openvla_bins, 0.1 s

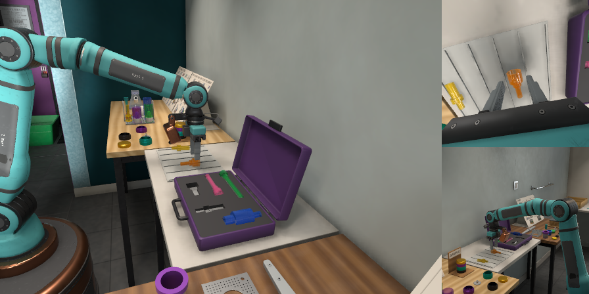R -97 26 1006, -4 93 36, 34 35 -87, 46. Camera 452, 4 -93 -37

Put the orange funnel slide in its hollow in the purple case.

128 131 129 128 128 128 106
